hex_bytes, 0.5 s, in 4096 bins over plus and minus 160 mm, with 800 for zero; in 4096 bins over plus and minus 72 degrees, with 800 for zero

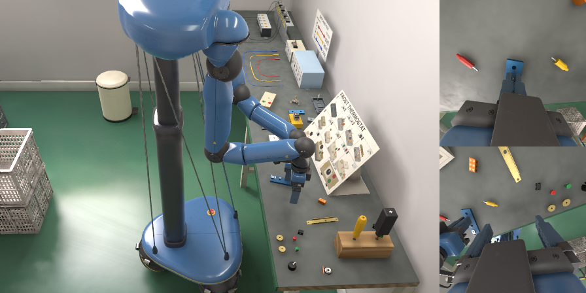R 331 1108 1006, 0 100 0, -17 0 -99, 94. L 348 1212 1179, 0 100 0, -25 0 -97, 8. Base. Camera 1246, 3 66 75, 100 -4 0

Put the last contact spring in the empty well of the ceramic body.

8008008008008008000006C64FD4E18098045D0EC6800800800
